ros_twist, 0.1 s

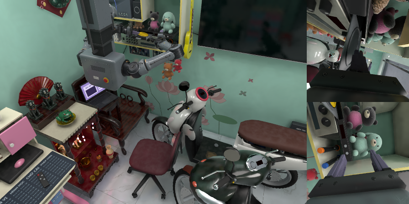R 670 -194 723, 96 28 0, 0 0 100, 70. L 744 110 672, 39 -89 -23, 9 -21 97, 0. Base. Camera -1181 -1006 1500, 70 35 -62, 43 -90 -3

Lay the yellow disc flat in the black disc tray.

right_twist: {linear: {x: 0.000, y: 0.000, z: 0.000}, angular: {x: 0.00, y: 0.00, z: 0.00}}
right_gripper: {position: 0.070}
left_twist: {linear: {x: 0.000, y: 0.000, z: 0.000}, angular: {x: 0.00, y: 0.00, z: 0.00}}
left_gripper: {position: 0.016}
cmd_vel: {linear: {x: 0.000, y: 0.000}, angular: {z: 0.00}}
